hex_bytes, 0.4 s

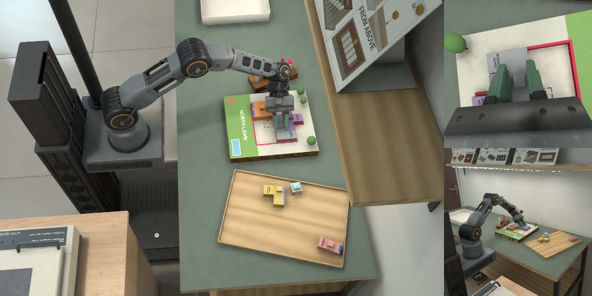R 178 1407 941, 6 70 -71, -100 0 -9, 26. Base. Camera 1485, -2 86 51, 100 2 0

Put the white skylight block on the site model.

98B7EF79A81F8007E2B88800800800
